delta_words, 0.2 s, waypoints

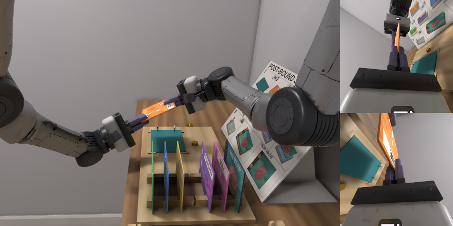R 9 290 796, -87 44 23, -43 -90 10, 2. L -67 318 726, 85 -37 37, 43 90 -10, 2. Base. Camera 452, 1 38 93, 100 -3 0

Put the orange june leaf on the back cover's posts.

R right 0 open 15 L left 1 up 1 close 1 B501500500
